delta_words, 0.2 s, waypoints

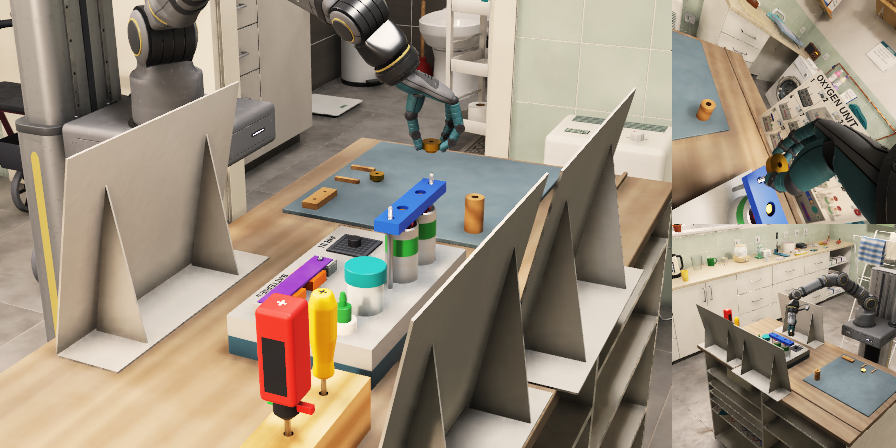R 133 466 1396, -1 100 2, 100 1 1, 20, tips 12 21 105, 20 53 106, 5 54 105. Base. Camera 689, -1 39 92, 100 1 0

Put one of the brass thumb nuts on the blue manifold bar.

R right 1 down 20 near 13 ccw 2 close 14t502519495i498489497m500492497 B500501500
